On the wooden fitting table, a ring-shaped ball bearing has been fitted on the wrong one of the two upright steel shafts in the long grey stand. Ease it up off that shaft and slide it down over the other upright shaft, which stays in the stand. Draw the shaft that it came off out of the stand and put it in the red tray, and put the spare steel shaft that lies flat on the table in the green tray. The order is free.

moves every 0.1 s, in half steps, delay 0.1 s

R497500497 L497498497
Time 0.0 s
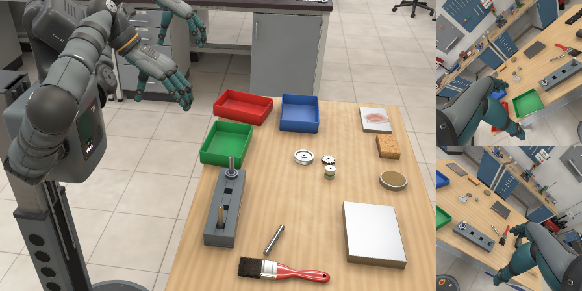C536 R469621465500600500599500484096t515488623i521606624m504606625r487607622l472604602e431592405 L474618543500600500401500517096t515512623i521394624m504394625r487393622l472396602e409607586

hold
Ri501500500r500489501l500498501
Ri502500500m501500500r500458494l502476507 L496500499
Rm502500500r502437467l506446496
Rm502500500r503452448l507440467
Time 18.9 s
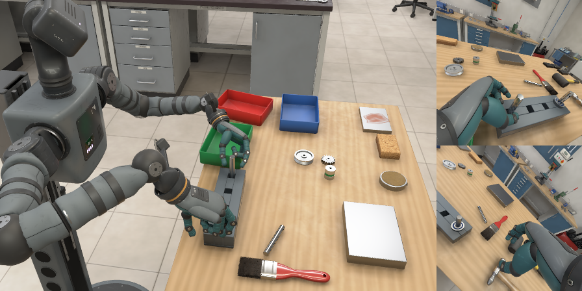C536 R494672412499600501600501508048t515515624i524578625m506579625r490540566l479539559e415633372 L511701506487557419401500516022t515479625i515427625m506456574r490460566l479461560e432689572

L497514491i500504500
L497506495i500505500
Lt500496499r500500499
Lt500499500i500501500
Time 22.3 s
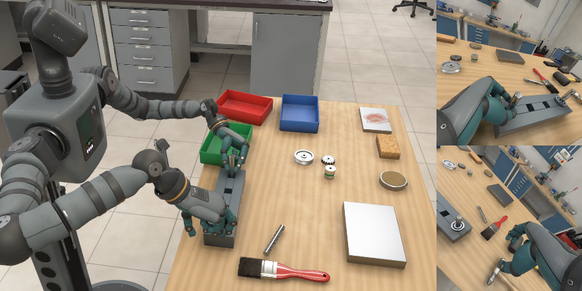C536 R494672412499600501600501508048t515515624i524578625m506579625r490540566l479539559e415633372 L511703505487557419401500516004t514470624i516446625m506455563r490458556l478458551e432690572

L497474501
L500460500
L500450500
L497444501
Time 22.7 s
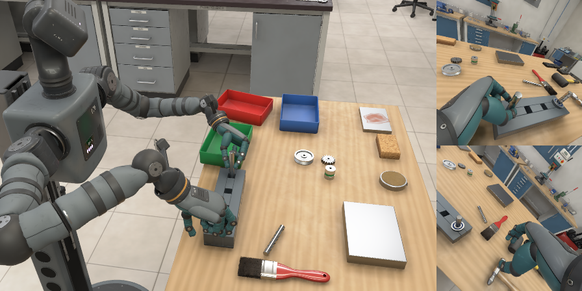C536 R494672412499600501600500508048t515515624i524578625m506579625r490540566l479539559e415633372 L511698505487558419401500516004t514470624i516446625m506455563r490457556l478458551e433689573

L498440508502500501500
L501440536514496502500
L506446569528492505500
L508458595538488506500
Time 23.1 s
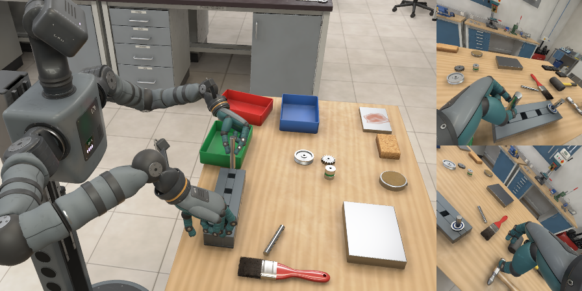C536 R494672412499600501600501508048t515515624i524578625m506579625r490540566l479539559e415633372 L512686509488561422401498514004t514470624i516446625m506455563r490457556l478458551e437682577

L510472610546486508500
L510484616548486507500
L510490614548486507500
L510494614550486507500
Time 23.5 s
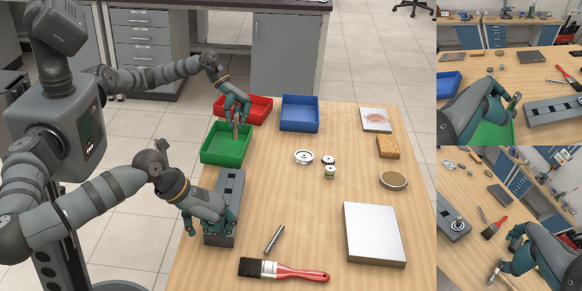C536 R494672413499600501600500508048t515515624i524578625m506579625r490540566l479539559e415633372 L515680533491583445400491503004t514470624i516446625m506455563r490457556l478458551e438667586

L512496615550486507500
L511496612548486509500
L511496612550486509500
L511498612550486507500
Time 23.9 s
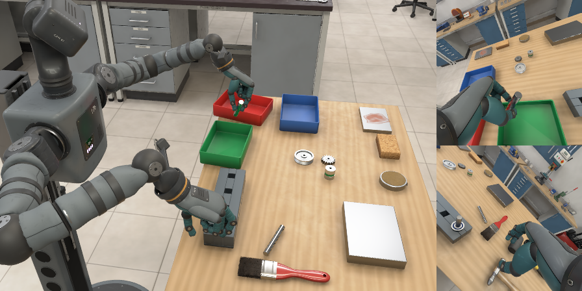C536 R494672413499600501600500508048t515515624i524578625m506579625r490540566l479539559e415633372 L518680559490597477402487487004t514470624i516446625m506455563r490457556l478458551e440658588

L513502613551486505500
L513508613550486507500
L512518609550486507500
L513532605548486507500
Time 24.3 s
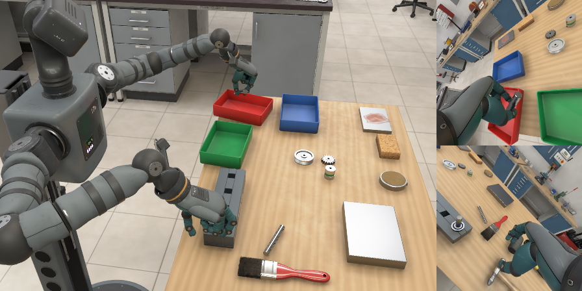C536 R494672413499600501600500508048t515515624i524578625m506579625r490540566l479539559e415633372 L521681590484597517405490470004t515470624i516446625m506455563r490457556l478458551e445655586

L513544600546488506500
L511552585541490504500
L508552568532492504500
L507540544524496503500
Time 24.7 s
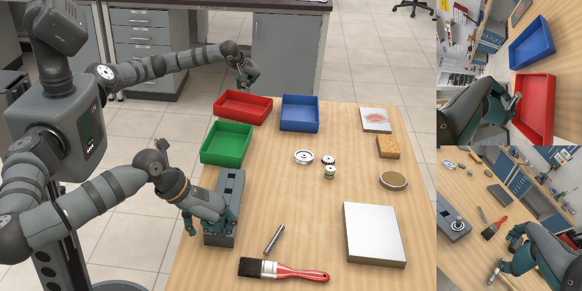C536 R494672413499600501600500508048t515515624i524578625m506579625r490540566l479539559e415633372 L524689610478588542409496459004t515470624i516446625m506455563r490457556l478458551e446657585

L505524525515498500500
L501512509508500500500
hold
hold
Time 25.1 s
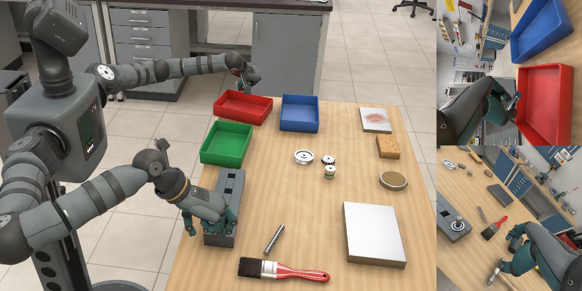C536 R494672413499600501600501508048t515515624i524578625m506579625r490540566l479539559e415633372 L525695618475582551410499456004t515470624i516446625m506455563r490457556l478458551e448660583

hold
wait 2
L497498495
hold
hold
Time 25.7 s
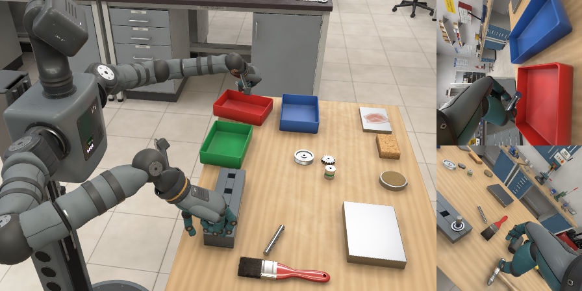C536 R494672413499600501600501508048t515515624i524578625m506579625r490540566l479539559e415633372 L525696617475582552410499457004t515470624i516446625m506455563r490457556l478458551e448660583

L497496497
hold
L497498497
L496508499501500498500
L496524499
L494546498
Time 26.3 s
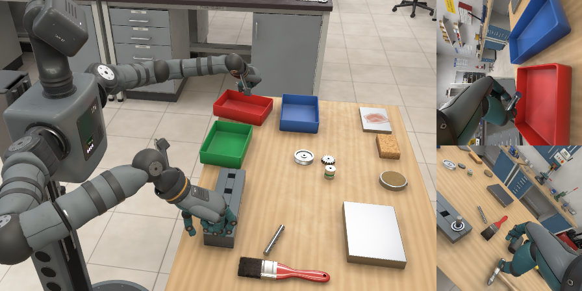C536 R494672413499600501600501508048t515515624i524578625m506579625r490540566l479539559e415633372 L525697617475582552410500457004t515470624i516446625m506455563r490457556l478458551e448660583

L495564496
L496568499
L496558499
L497542497501500498500t503484495
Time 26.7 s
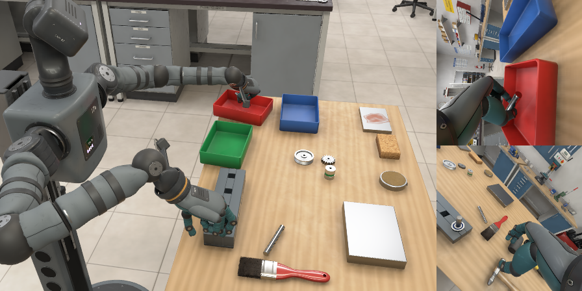C536 R494672413499600501600501508048t515515624i524578625m506579625r490540566l479539559e415633372 L525710617475582552410500457004t515470624i516446625m506455563r490457556l478458551e447665582

L497524497t502488497i502513495
L497510497t501496499i501504499
Lt499500500i500499500
Lt499501500i500499500
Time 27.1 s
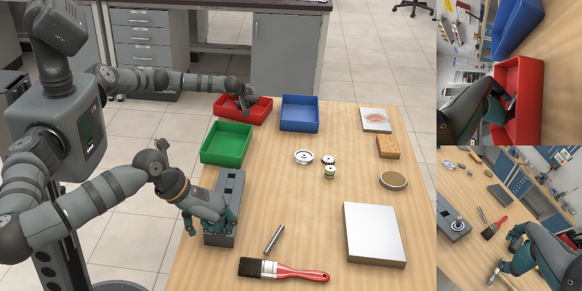C536 R494672413499600501600501508048t515515624i524578625m506579625r490540566l479539559e415633372 L525716617476582552410501457005t515471624i516445626m506455563r490457556l478458551e447667580

L498498499t500501500i500498500
Lt500502500i500498500
Lt500505499i499493499m500500502r500501501l500501501
Lt500508499i499485499m500500504r500501502
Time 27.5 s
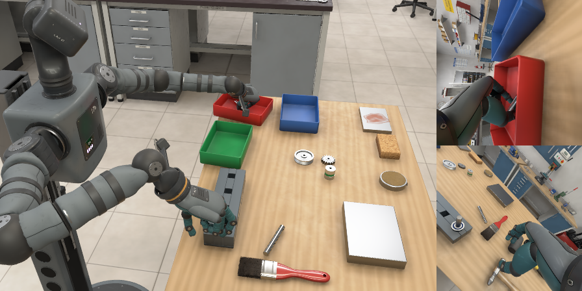C536 R494672413499600501600501508048t515515624i524578625m506579625r490540566l479539559e415633372 L525716617476582552410501457009t515473625i516443626m506455563r490457556l478458551e447667580

Lt500505500i499489500m500501504r500502506l501502505
Lt500500501m500503505r500501504l501501504
Lt500497500m500501507r500501507l501502504
Lt500497500l501501503
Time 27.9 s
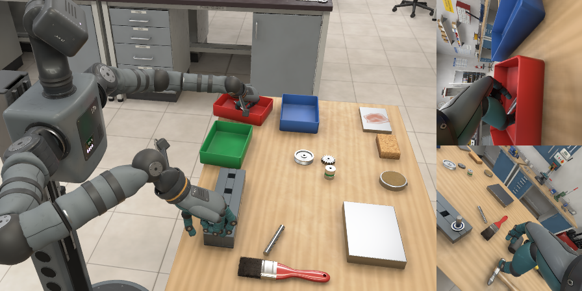C536 R494672413499600501600501508048t515515624i524578625m506579625r490540566l479539559e415633372 L525716617476582552410501457020t515479624i515430625m506457568r490459561l479460555e447667580

Lt500498500r500501503
Lm500499502r500500502
Lr500500501l500500501
hold
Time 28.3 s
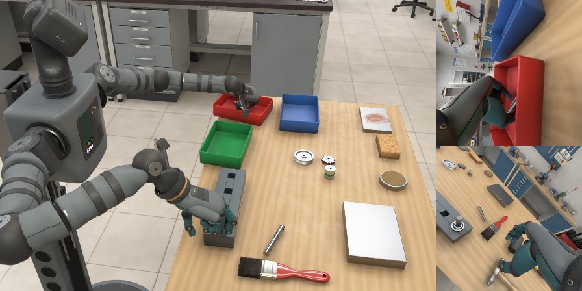C536 R494672413499600501600501508048t515515624i524578625m506579625r490540566l479539559e415633372 L525716617476582552410501457017t515476624i515430625m506457574r490460565l479462558e447667580

hold
Ll500499501
hold
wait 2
L496488499
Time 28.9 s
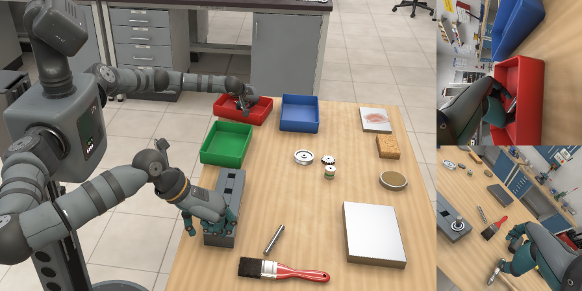C536 R494672413499600501600501508048t515515624i524578625m506579625r490540566l479539559e415633372 L525716617476582552410501457017t515476625i515430625m506456574r490460566l479461560e447667580

L496476501497500501500
L497458501
L498442499
L496422499
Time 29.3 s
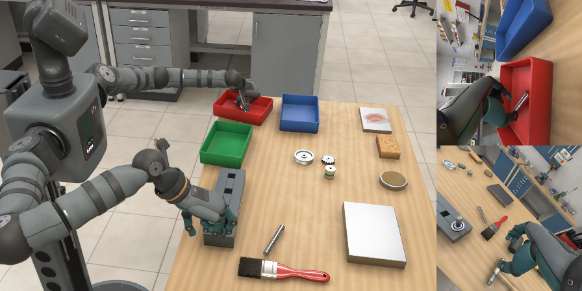C536 R494672413499600501600501508048t515515624i524578625m506579625r490540566l479539559e415633372 L525708618475582551410500457017t515476625i515430625m506456574r490460566l479461560e447664582

L496410499
L496416499
L499430497
L498450499
